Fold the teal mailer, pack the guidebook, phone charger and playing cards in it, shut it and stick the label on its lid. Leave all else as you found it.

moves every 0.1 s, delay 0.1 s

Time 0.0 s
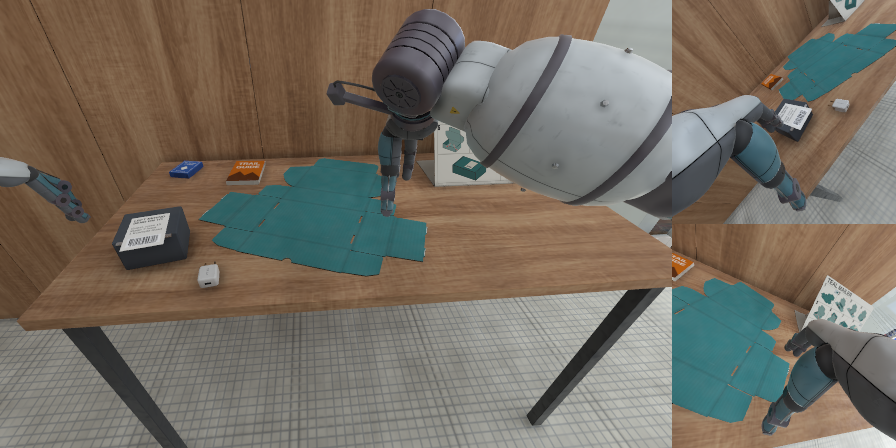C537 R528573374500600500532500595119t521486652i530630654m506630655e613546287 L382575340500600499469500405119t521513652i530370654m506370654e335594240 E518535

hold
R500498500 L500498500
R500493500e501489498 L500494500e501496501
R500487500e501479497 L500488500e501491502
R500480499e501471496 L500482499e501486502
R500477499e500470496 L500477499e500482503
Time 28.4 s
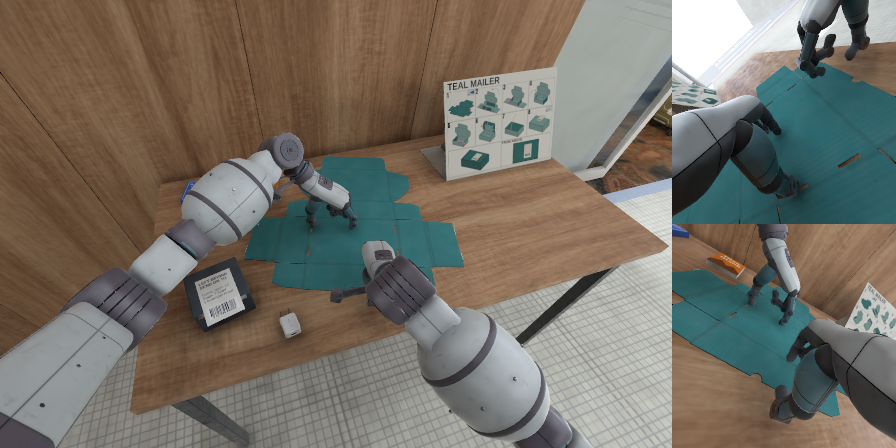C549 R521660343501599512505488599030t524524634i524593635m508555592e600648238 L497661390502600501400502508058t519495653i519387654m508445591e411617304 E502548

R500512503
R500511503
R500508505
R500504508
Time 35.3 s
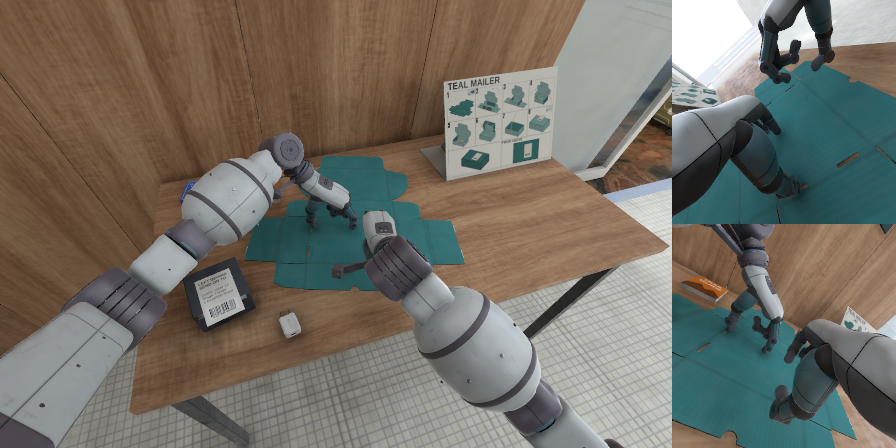C549 R522650361502595531505469595027t524524634i529587639m508555592e599646246 L497661390502600501400502508059t520495653i519386654m508445591e411617304 E502548

Ri501484492
Ri500486490
Ri499486490
Ri499488489
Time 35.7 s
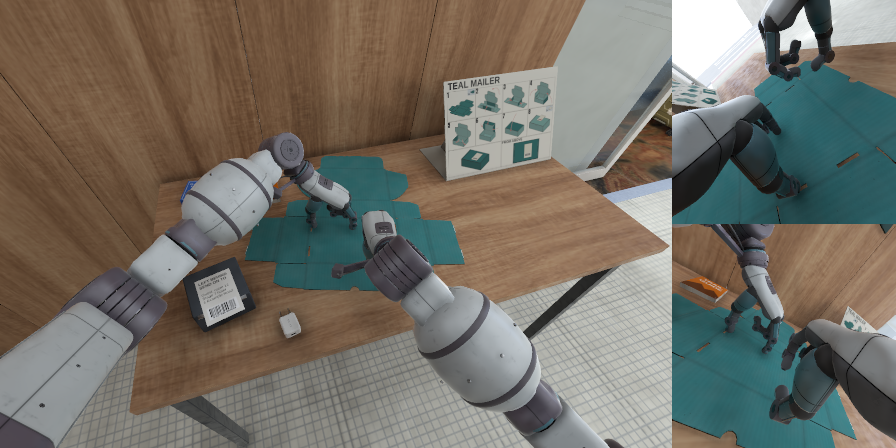C549 R522650361502595531505469595017t524523634i532567628m508555592e599646246 L497661390502600501400502508059t520495653i519386654m508445591e411617304 E502548

Ri499489490
Ri499490490
Ri499490491
Ri499491492
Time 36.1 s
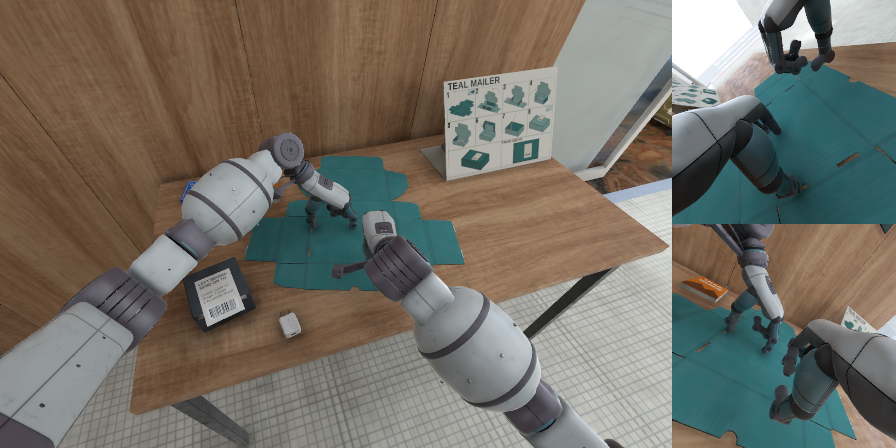C549 R522650361502595531505469595010t524523634i530552615m508555592e599646246 L497661390502600501400502508059t520495653i519386654m508445591e411617304 E502548

Ri499491492
R500504496497500500500i499494494
R500507485491499500500
R500510475486499500500
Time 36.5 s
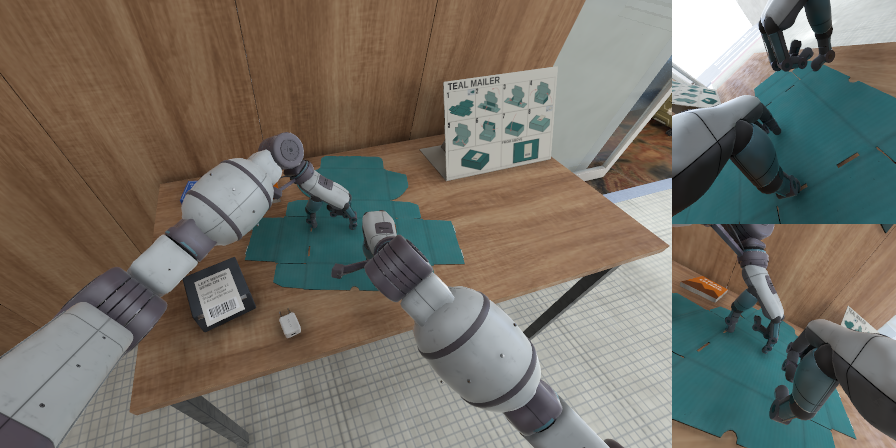C549 R522650361502595530505470595004t524523634i529541605m508555592e599646246 L497661390502600501400502508059t520495653i519386654m508445591e411617304 E502548

R501512470483499501500
R501517471483499501500
R500523477484499500500e501500498
R500525486489499500500
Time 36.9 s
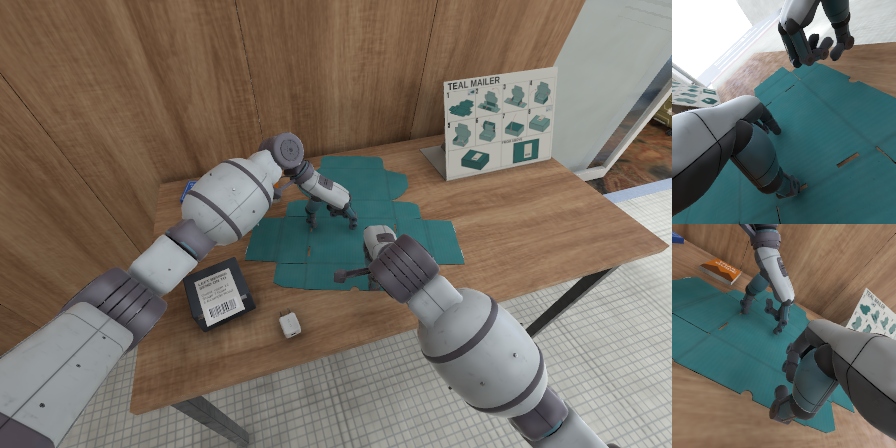C549 R522655348500599510504490599004t524523634i529540604m508555592e599646244 L497661390502600501400502508059t520495653i519386654m508445591e411617304 E502548

R500522495494500500500
R501517500
R500513503
R500511503
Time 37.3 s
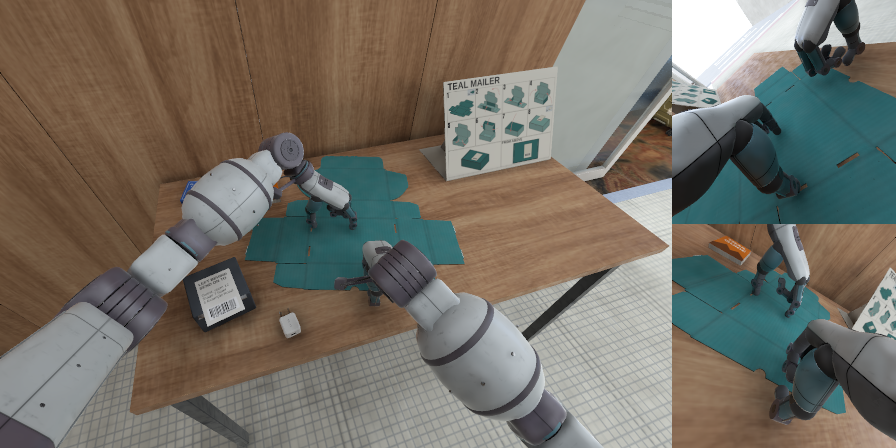C549 R522663344500600500503500600004t524523634i529540604m508555592e600647242 L497661390502600501400502508059t520495653i519386654m508445591e411617304 E502548

R500511503
R500509504
R500505507
R501505509
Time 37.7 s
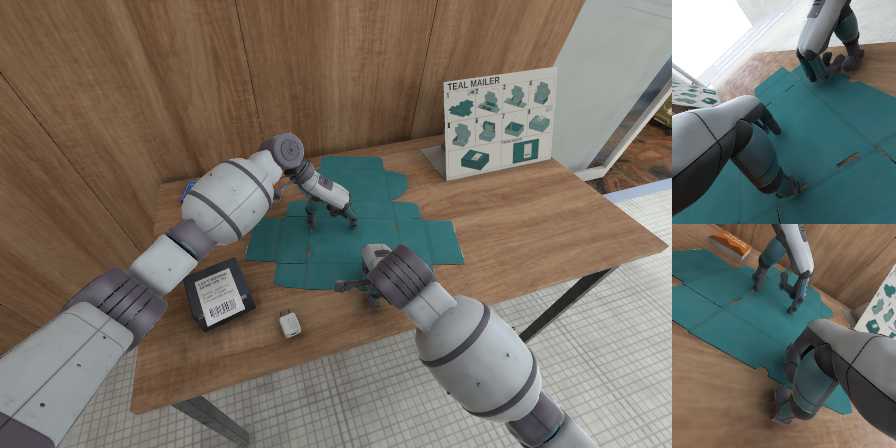C549 R522666345500600500503500600004t524523633i529540604m508555592e599647242 L497661390502600501400502508059t520495653i519386654m508445591e411617304 E502548

R501504510
R500504508
R500504506
hold
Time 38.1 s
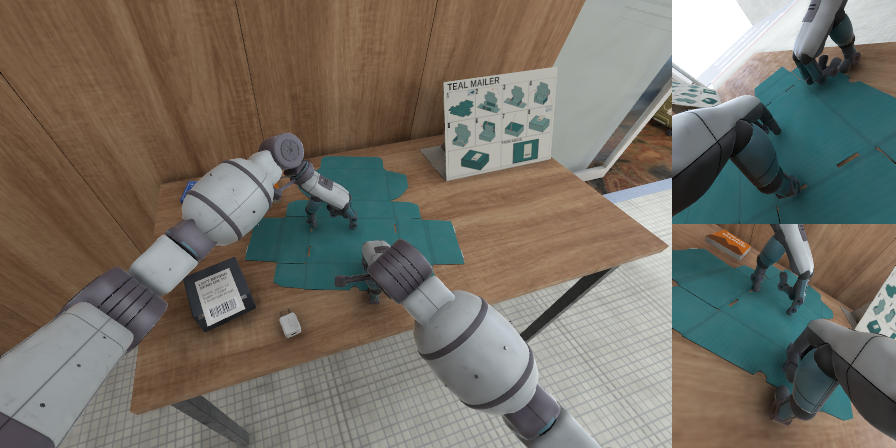C549 R522666347500600500503500600004t524522633i529540604m508555592e599647244 L497661390502600501400502508059t519495653i519386654m508445591e411617304 E502548

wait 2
R500505505
R500504506
R500503506
R501502505
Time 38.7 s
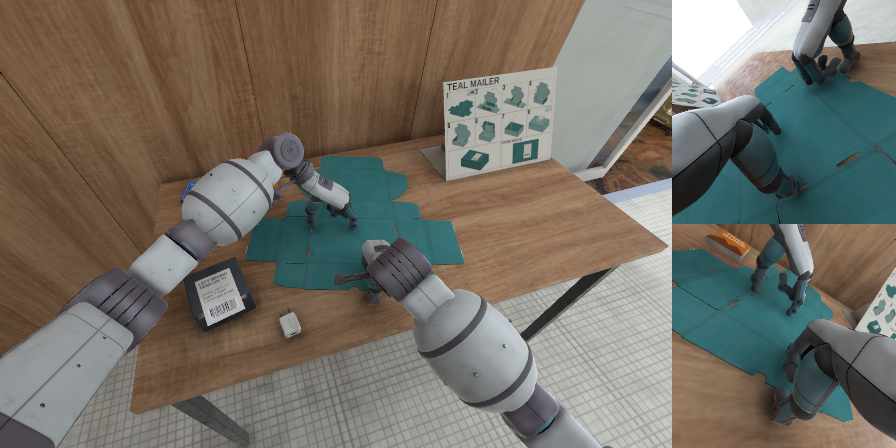C548 R522666348500600500503500600006t524521634i529540604m508555592e598647244 L497661390502600501400502508059t519495653i519386654m508445591e411617304 E502548

R501501505
R500501504
R500500504
R500498504
R500497505
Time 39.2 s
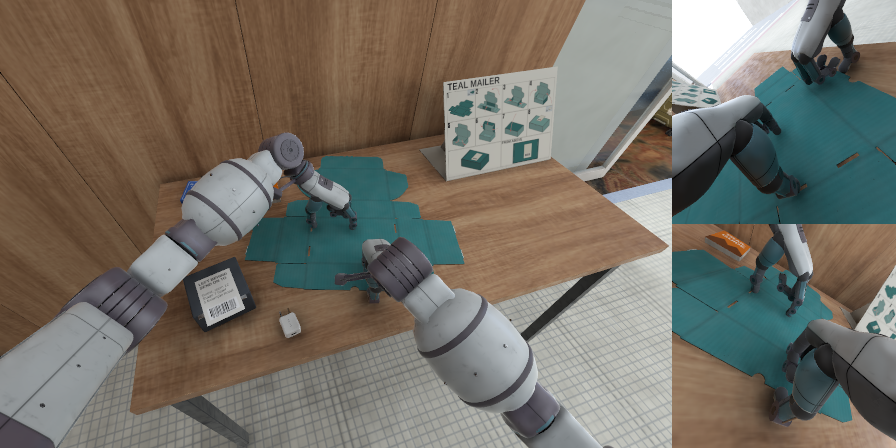C549 R522666348500600500503500600006t524521635i529540604m508555592e598647244 L497661390502600501400502508059t519495653i519386654m508445591e411617304 E502548

R500495505
R500495505
R500496505
hold
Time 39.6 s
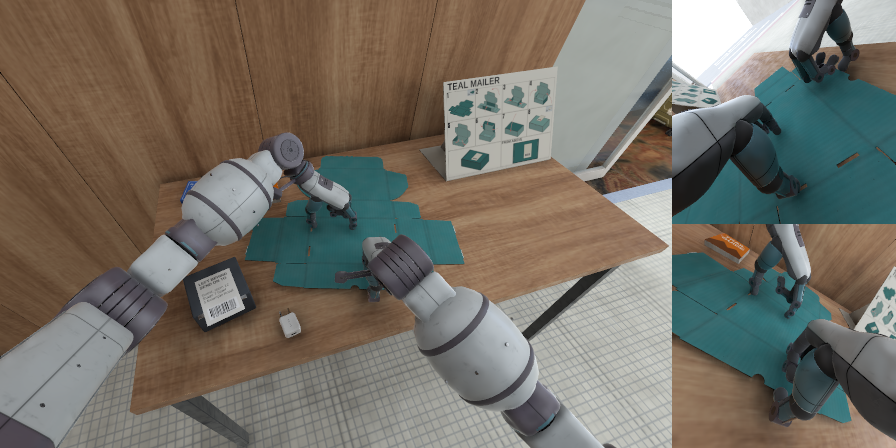C549 R522664348500600500503500600007t524520636i529540604m508555592e598647245 L497661390502600501400502508059t519495653i519386654m508445591e411617304 E502548

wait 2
R500499505 L499516497
R500499506 L499518497499501505500
R500498507 L499520496
R500497507 L499521496498501506500
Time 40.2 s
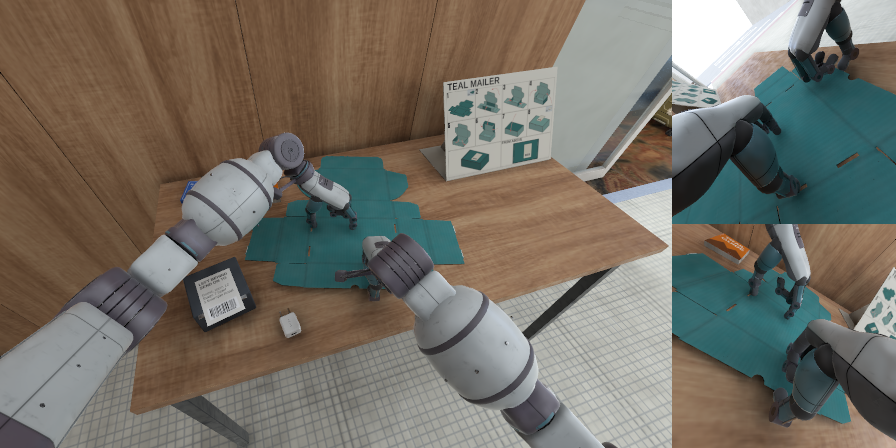C549 R522664349500600500503500600008t524519636i529540604m508555592e598647245 L497661390502600501400502508059t520495653i519386654m508445591e411617304 E502548

R500496508
R500494509
R500492510
R500491511
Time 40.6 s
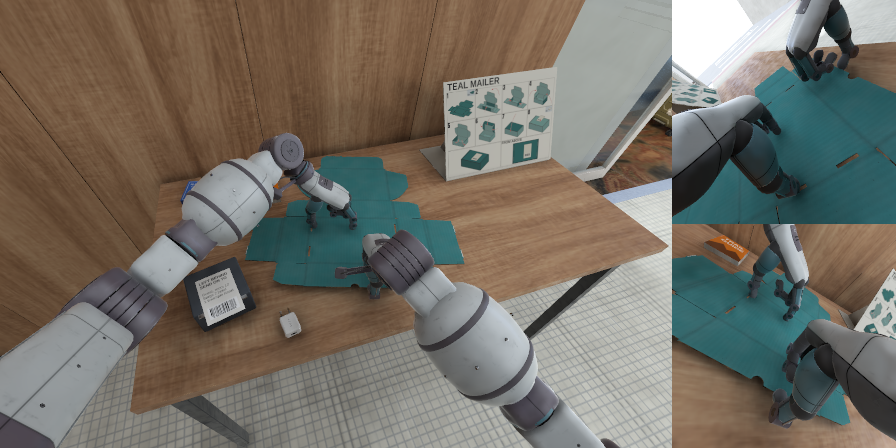C548 R522662349500600500503500600009t524518637i529540604m508555592e598647246 L497661390502600501400502508059t519495653i519386654m508445591e411617304 E502548

R501490512501500500500e501496511
R501490513502500500500
R501493512
hold
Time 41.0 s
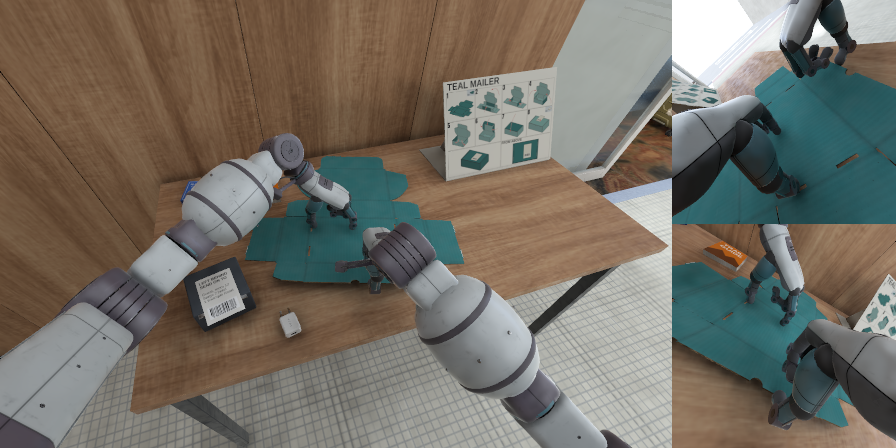C548 R522658351501600501502499600011t524516638i529540604m508555592e598646249 L497661390502600501400502507059t519495653i519386654m508445591e411617304 E502548

hold
hold
R501496511505501500500
R501490513509501500500
R501486516512500500500
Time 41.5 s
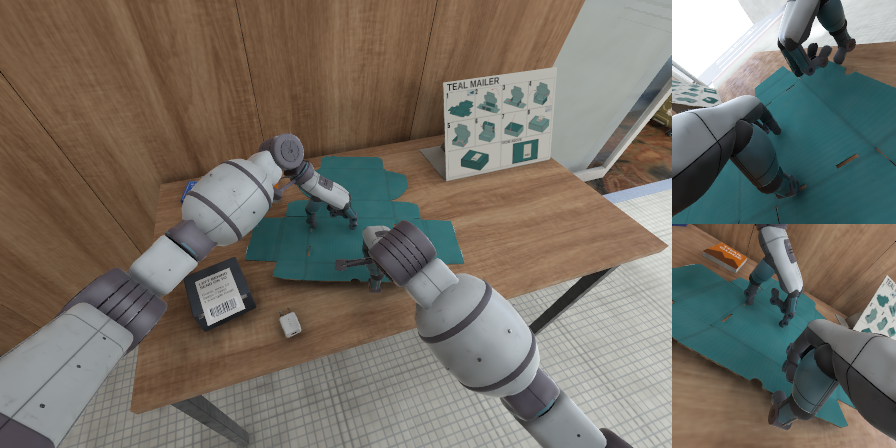C548 R522657352501600503503497600011t524515638i529540604m508555592e598645250 L497661390502600501400502507059t519495653i519386654m508445591e411617304 E502548

R501486518514500500500
R501488521515500500500 Lt503502500i503502501
R501492522516501500500
R501494522516501500500
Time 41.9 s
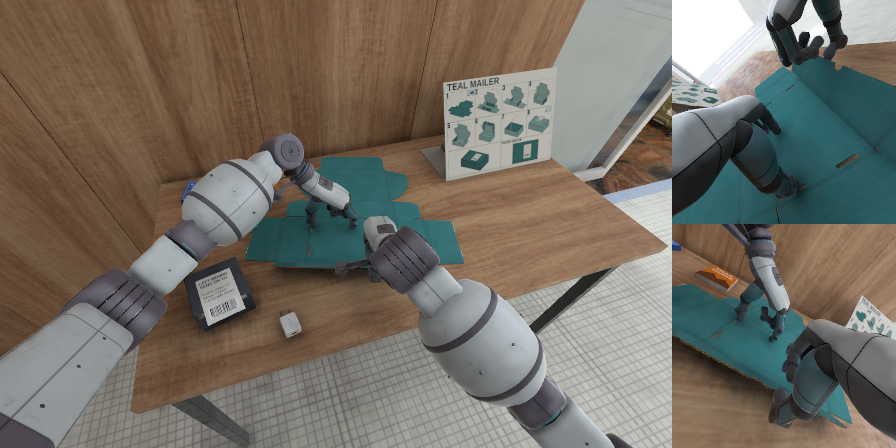C548 R522651355501599517503483598008t524518636i529540604m508555592e600645248 L497661390502600501400502507059t519495653i519386654m508445591e411617304 E502548

R501498521514500500500e504501494
R501502522505500500500e501498506
R501504522497500500500e496495518
R501506523492500500500
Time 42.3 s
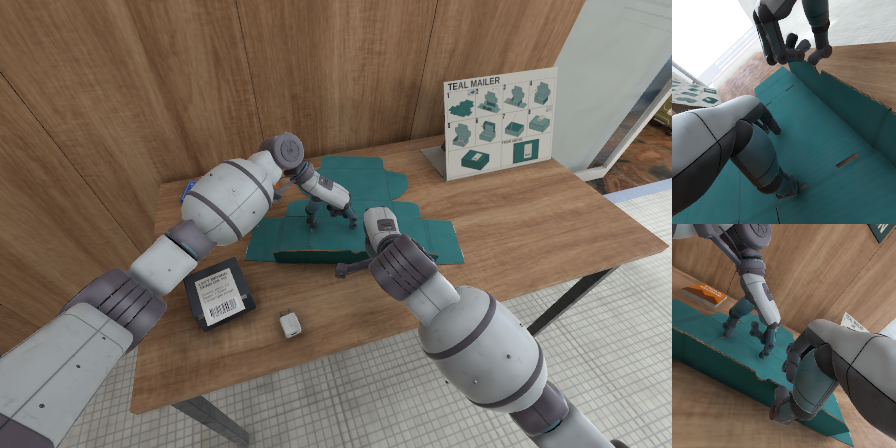C548 R522647363501594534503466594004t524522634i529540604m508555592e601645247 L497661390502600501400502507059t519495653i519385654m508445591e411617304 E502548

R501510522492500500500
R501511523491500500500
R501511523492500500500 L500521496
R501511524494500500500
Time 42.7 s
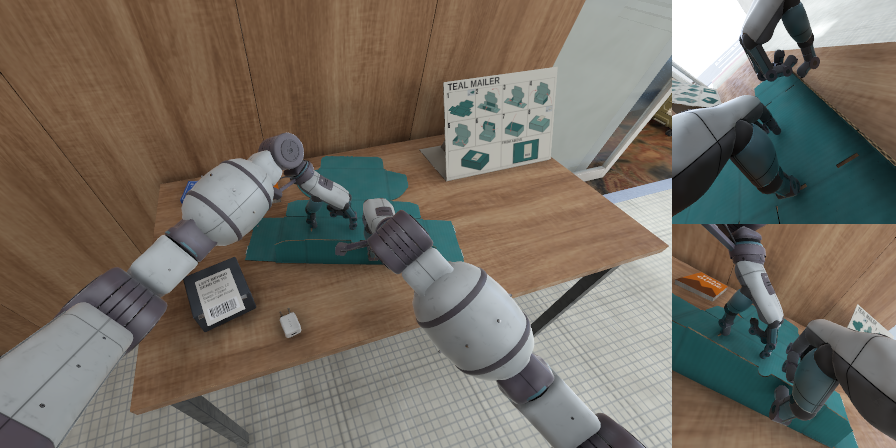C549 R523650370501597523503477597004t524523634i529540604m508555592e598643255 L497661390502600501400502508059t519495653i519385654m508445591e411617304 E502548

R501512524
R501513522499500501500
R501513519
R501514516500500500500
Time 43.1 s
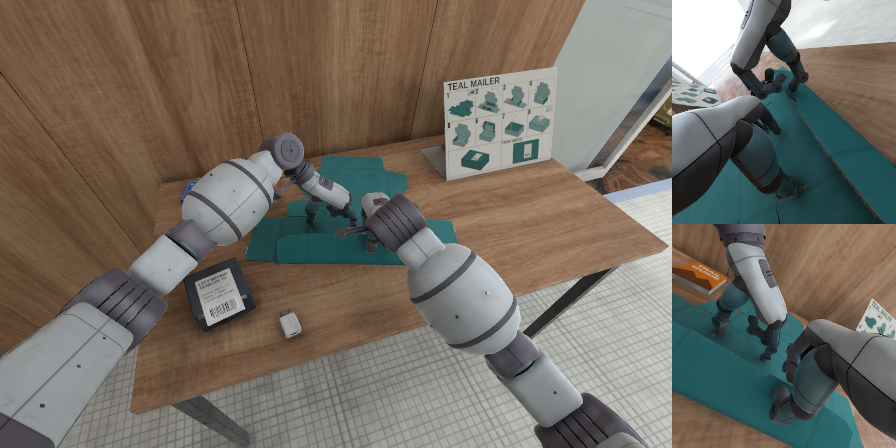C549 R523654378501598517503483598005t524522634i529540604m508555592e594642261 L497661390502600501400502508059t519495653i519386654m508445591e411617304 E502548

R501516516
R501516515
R501512511
R502507505
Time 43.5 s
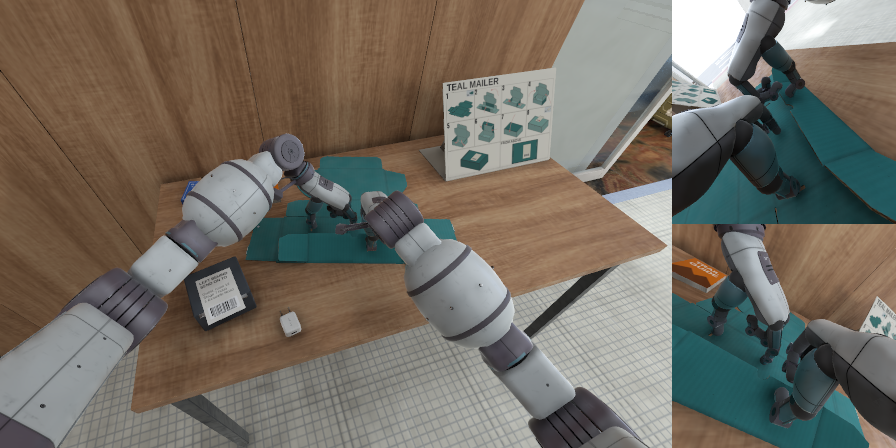C548 R523656382501599516502484599007t523520634i529540604m508555592e593642264 L497661391502600501400502507060t519496653i519385654m508445591e411617305 E502548

R502501500e506500496
R501496494
R500491488
R500490481503500500500 L499520498
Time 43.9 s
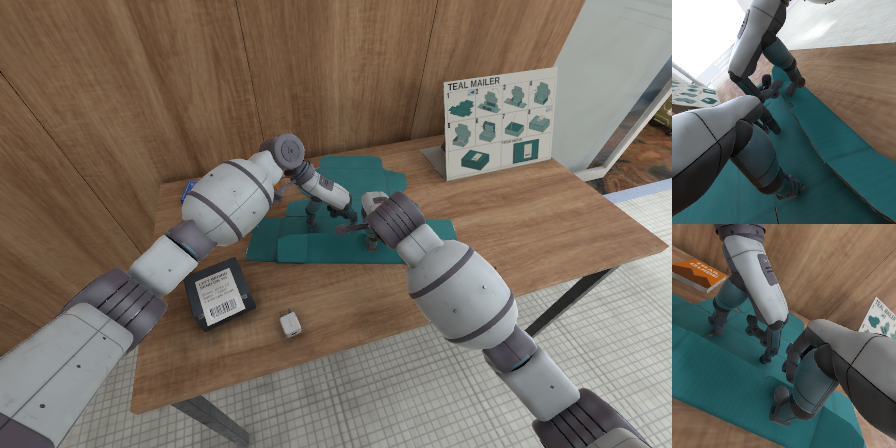C549 R523654379501599517503483599005t524522634i529540604m508555592e595641262 L498661389502600501400502508060t520496653i519385654m508445591e411617304 E502548

R500492478506500500500 L499519499499501505500
R500496478508500500500 L499518499
R500498478509500500500 L499517499499500504500
R500501478507500500500e511505474 L498516499499500503500
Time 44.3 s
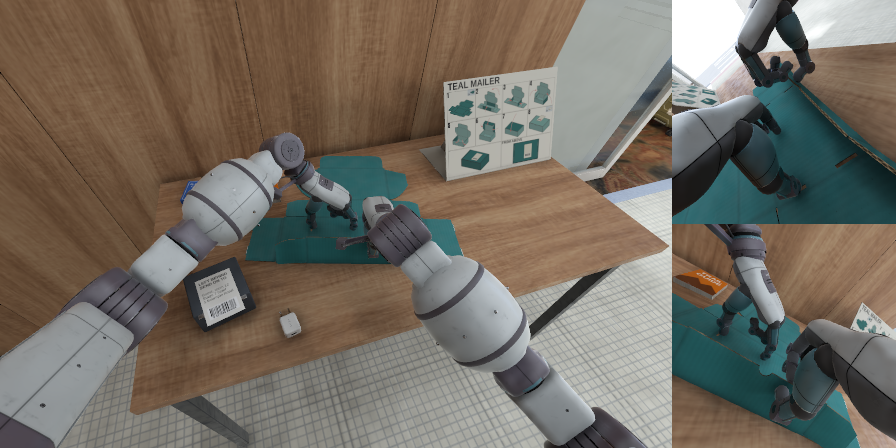C549 R523650371501597524503476597004t524523634i529540604m508555592e597644255 L497661390502600501400502509060t521496653i519385654m508445591e411617304 E502548

R500504479504500500500e510504478 L498515499
R500504487502500500500e506502486
R500504495e502501494
L499514499
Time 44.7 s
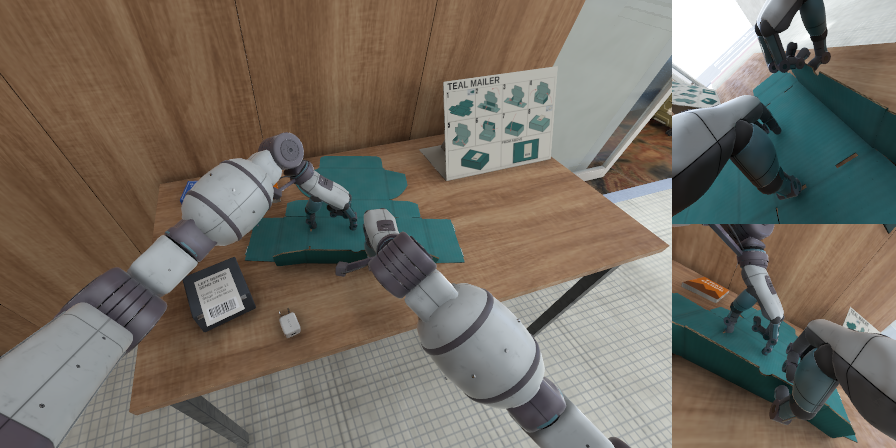C549 R523650362501595531503469595004t524523634i529540604m508555592e601645246 L497661389502600501400502508060t521496653i520385654m508445591e411617304 E502548

hold
hold
R500492499t500512499i500528527 L499502499499500502500
R501482496t500510499i498542531 L499492497500500501500
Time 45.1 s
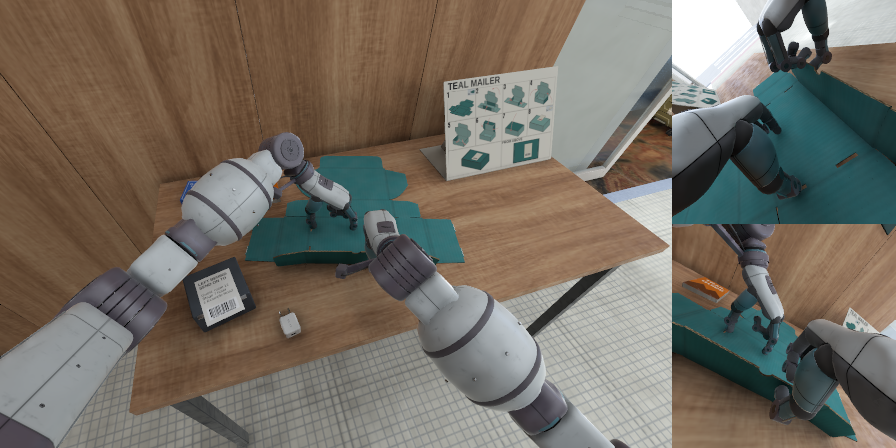C549 R523650362501595531503469595004t524523634i529540604m508555592e601645245 L497660389502600501400502508060t521496653i520384654m508445591e411617304 E502548

R507474491498500500500t500508498i496537523 L499487483500499501500
R515475484496500499500t500503499i495523508 L498487465500498501500i500501500m500500502
R525486478492500499500t500499500e522488497 L496496451499497501500t500501500i499500500
R532498475489500500500e529487490 L497501449499496501500
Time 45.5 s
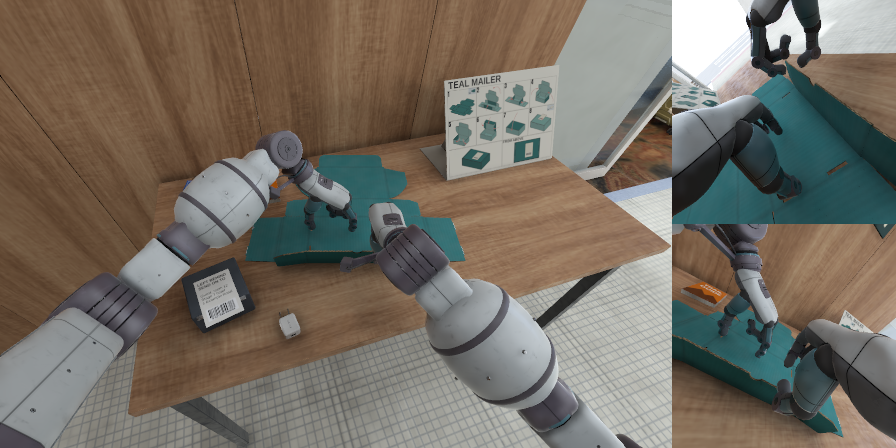C549 R525641358501596529502471596014t524533633i526581634m508555592e603643246 L497656382501600501400501507060t522496653i522387655m508445591e406618299 E502548

R537507474487499500500 L497505458i500499500
R538510474487499500500 L499507469499498500500
R538509475487500500500 L499510484499499500500
R537511476488500500500 L500513493
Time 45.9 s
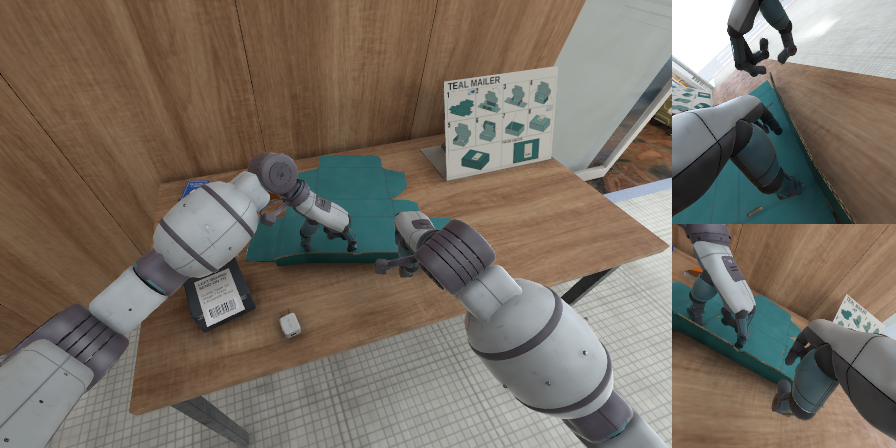C549 R539641347501599514502486599017t524532633i525585635m508555592e615638241 L495657366500600501400500503060t521497653i521387655m508445593e396623289 E502548

R535518482490500500500 L499515499
R531525489493500500500 L500515500
R524526495 L500517499
R517523500e512494484 L500521500
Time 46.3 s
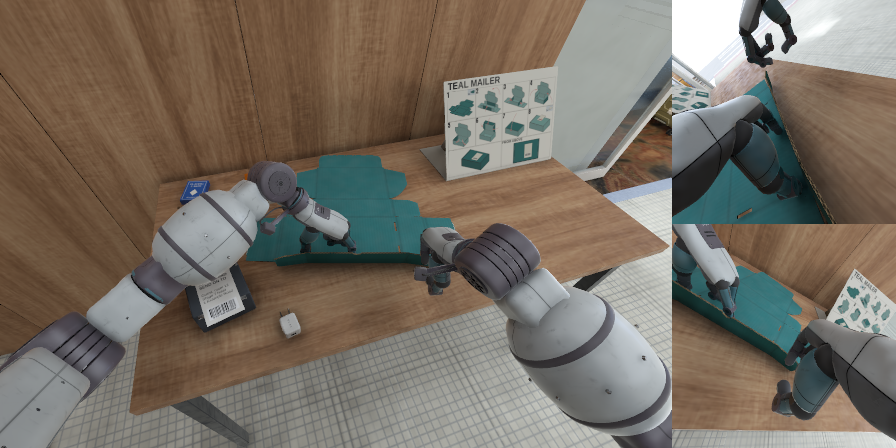C549 R553647339500600501502499600017t524532633i525585635m508555592e625634232 L495660364501600500400501502061t521497653i522387654m508445593e396625288 E502548

R509515503 L499522500t500499501
R503508503
hold
hold
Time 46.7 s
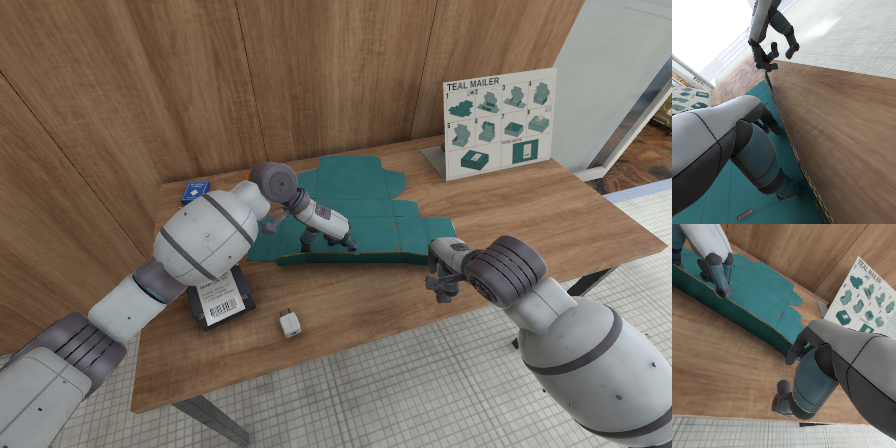C548 R557654339500600501502499600017t524532633i525585635m508555592e628632228 L496660365501600501400501502061t521498653i521388654m508445593e396625289 E502548

hold
Lt501498501
Li501498501
R500500505
hold
L499523500
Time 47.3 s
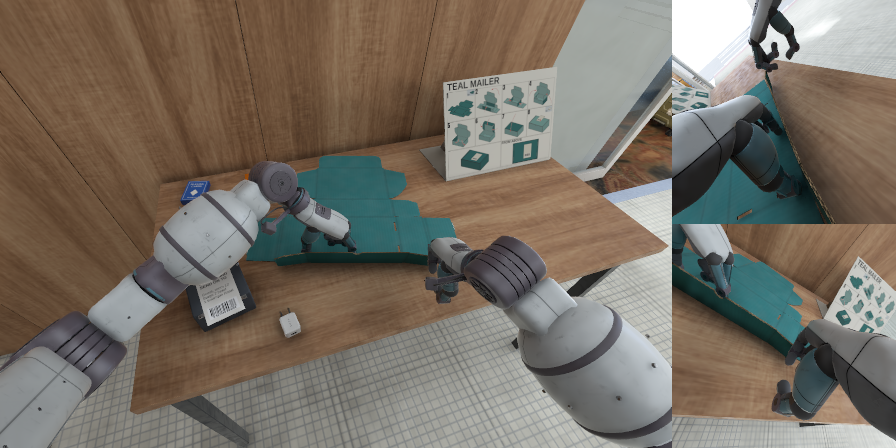C548 R557653339500600501502499600017t524532633i525585635m508555592e628632229 L496660365500600501400500502060t521497654i521388655m508445593e396625289 E502548

hold
Li501497500
Lt501498500
R500504504 Li501497499
R500509507
R500510514 Li501497499
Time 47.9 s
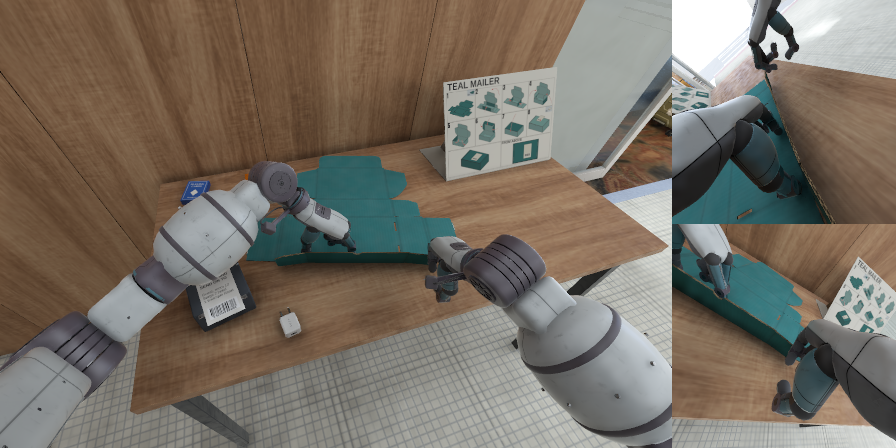C548 R557654340500600501502499600017t524532633i525585635m508555592e628632229 L496660365500600501400500502060t521497653i521387655m508445593e396625289 E502548

R499507522 Lt501498500i501497500
R499503529
R498503531
R496502530 Li501497500
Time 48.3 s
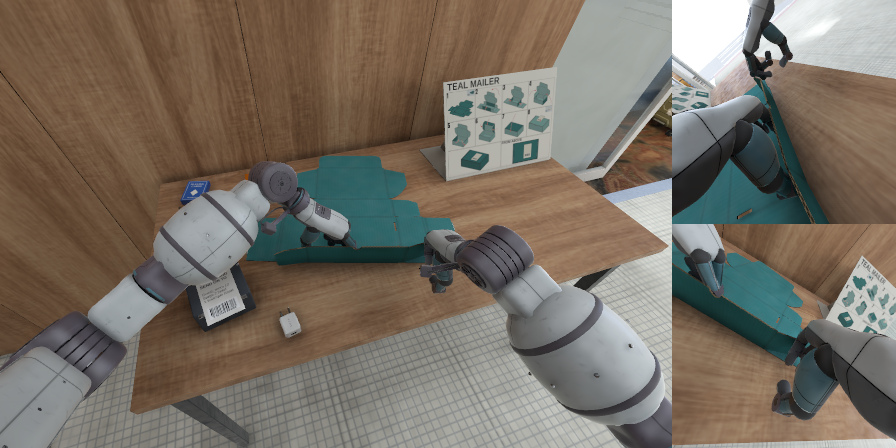C548 R557655348500600501502499600017t524532633i525584635m508555592e625633233 L496660365500600501400500502061t521497653i521387654m508445593e396625289 E502548

R491502528
R486502525
R480502521
R476502515
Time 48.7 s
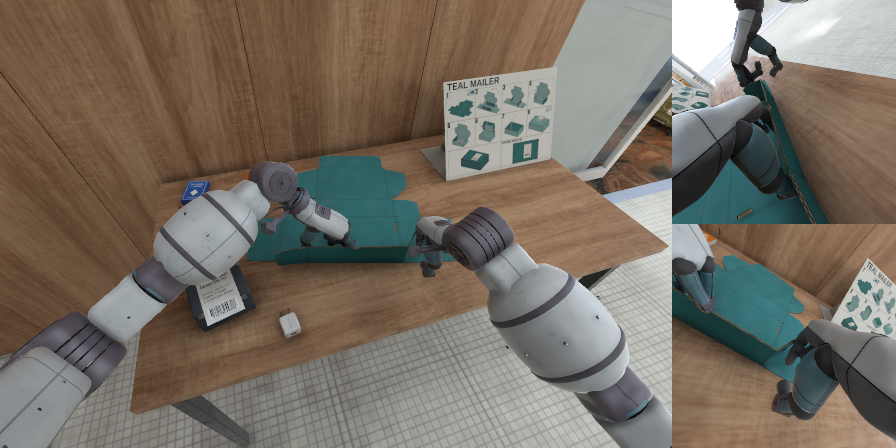C548 R553656357500600501502499600017t524532633i525584635m508555592e620635242 L495660365500600500400500502061t521498653i521387654m508445593e396625289 E502548

R474502509
R473502506
R475502505e484505513
R476502506e485504513
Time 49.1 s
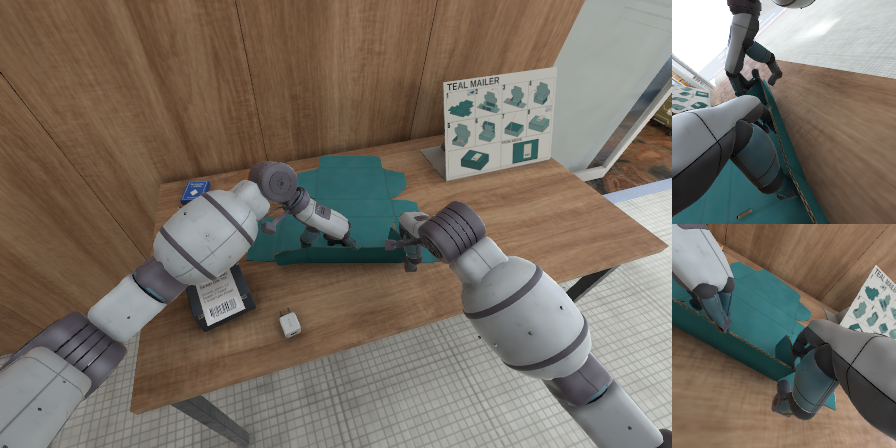C548 R543656360500600501502499600017t524532633i525585635m508555592e612638249 L495660365500600501400500502061t521498653i521387654m508445593e396625289 E502548

R478502506
R479502507 Lt501497501i501497501
R480502507i500499500m500500501
R484501507
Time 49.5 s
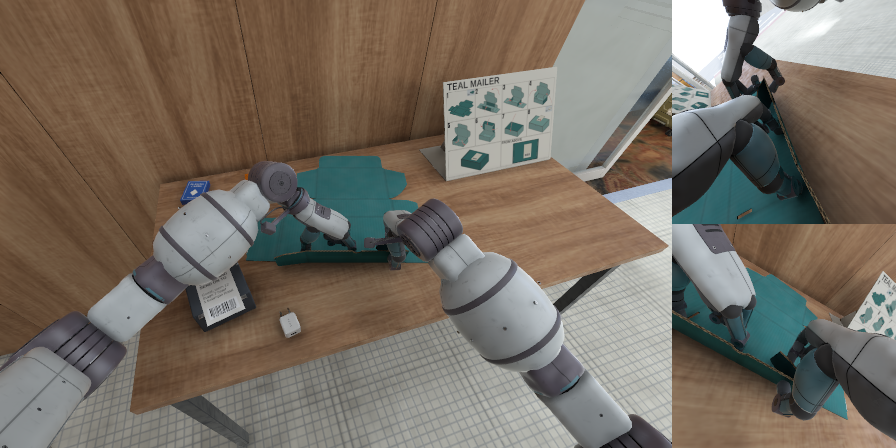C548 R534656362500600501502499600018t524531633i525585635m508555592e606640254 L495660365501600501400501502061t521497653i521387655m508445593e396625289 E502548

Rm500499501 Li501496500
R502502502m500499500
R512503500t501501500
R519503499 Li500496499
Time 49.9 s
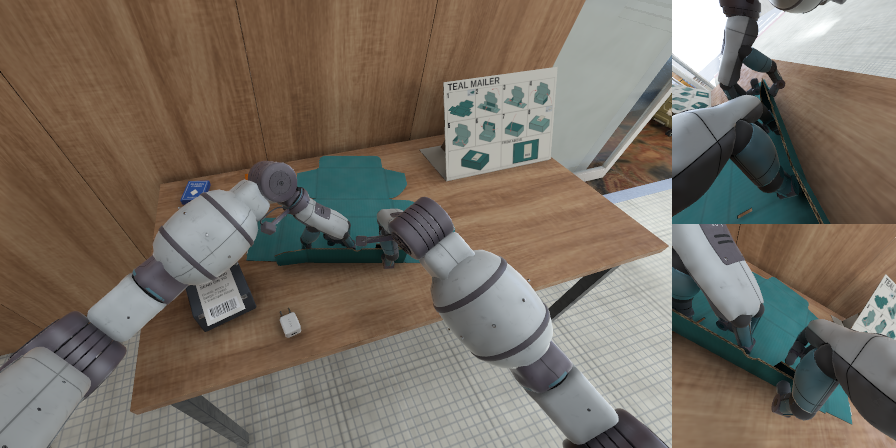C548 R532655362501600501502499600018t524531633i525584635m508554594e603641255 L495660365501600501400501502060t521497653i522387655m508445593e396625289 E502548

R522503499t500502500
R522502499
R521502500 Lt501498500
R520502500499500500500t499501499
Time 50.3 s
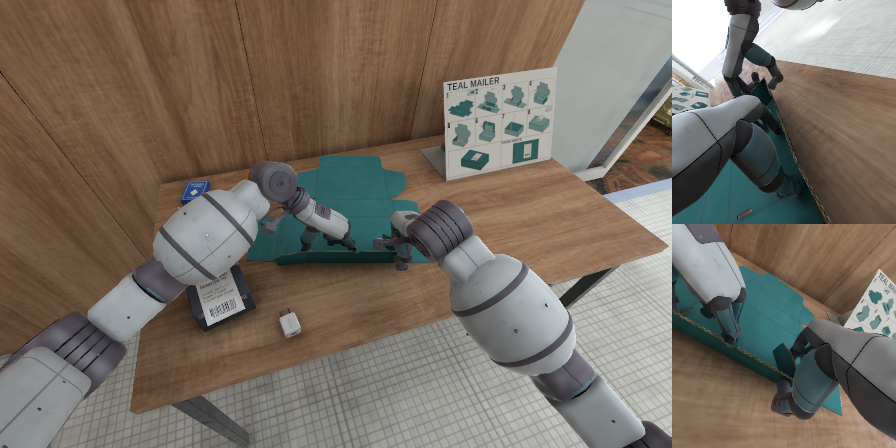C548 R540655361500600501502499600017t525532634i525584635m508554593e608639251 L495660365500600501400500502060t521497653i521387655m508445593e396625289 E502548

R520502501
R521503501e517492493 Lt501498501
R521503501t500499500
R517502502
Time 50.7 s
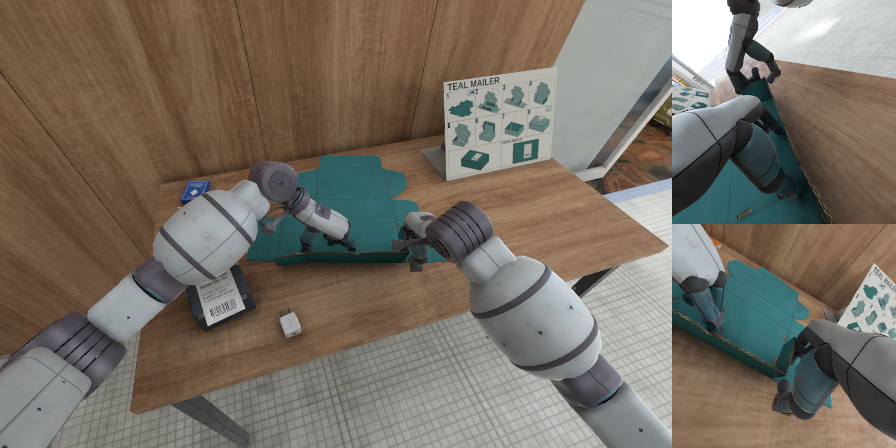C548 R548655360501600500502500600016t524533633i525584635m508554593e614637248 L495660365500600501400500502060t521497653i521387655m508445593e396625289 E502548

hold
Lt501498500i501496499
R500503502
hold
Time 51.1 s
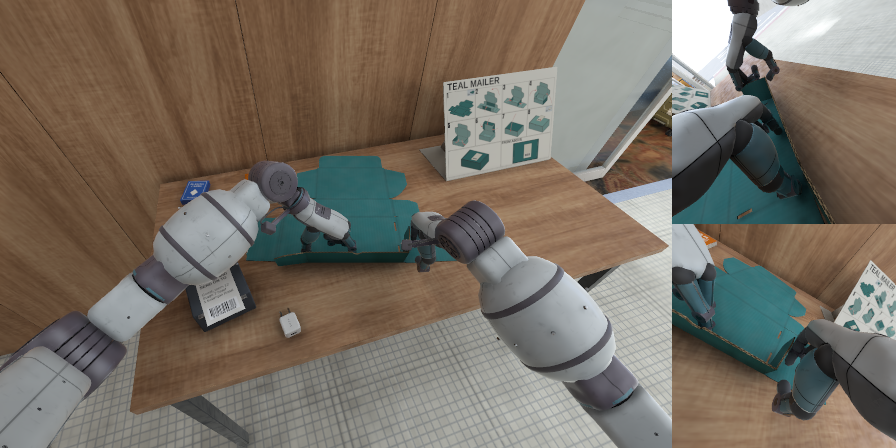C548 R551655360500600500502500600017t524532633i525584635m508554593e617636246 L495660365500600501400500502060t521497653i521387654m508445593e396625289 E502548

hold
hold
R500503503
R500504502 Lt501498501i501497501
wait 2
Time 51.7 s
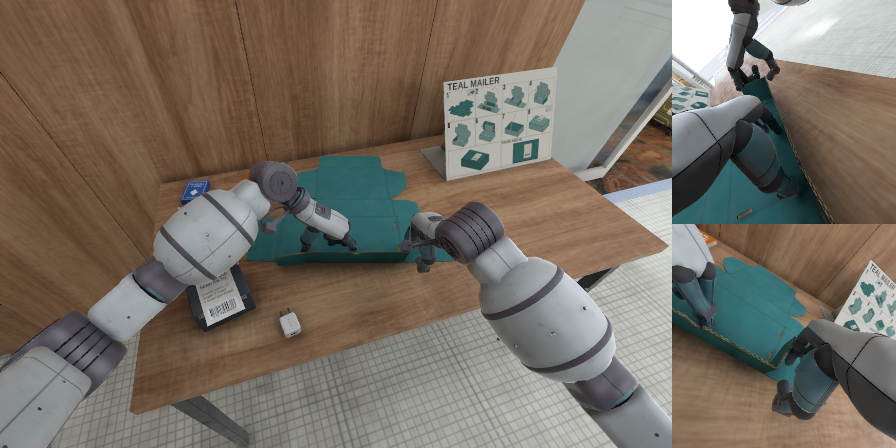C548 R551656359500600500502500600017t524532633i525584635m508554593e617636246 L496660365500600501400500502061t522497653i522387654m508445593e396625289 E502548

hold
hold
R506495513500493500500t500498500i500502500 L499511500
R512488523501486500500t500495500i499505500 L500499502
R517482530501481500500t500492501i499508500 L501491514500500500500i501497500
